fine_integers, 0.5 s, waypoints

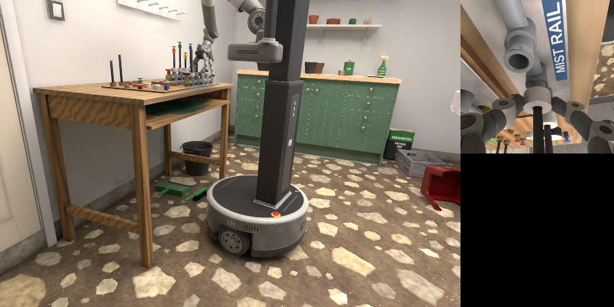R 499 -51 927, 0 50 -86, -100 8 5, 31, tips 0 -28 176, 30 106 171, 0 26 178, -30 102 173. Base. Camera -606 1357 999, 48 -81 -32, -85 -52 5
49922,-5079,92659,-18393,20281,5497,3125,0,-2826,17552,3034,10621,17114,0,2629,17785,-3034,10219,17301,0,0,0

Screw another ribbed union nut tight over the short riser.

49575,-4947,92711,-9072,24927,3111,1652,0,-1835,17257,3034,9821,17541,0,999,17273,-3034,9495,17636,16,0,-1
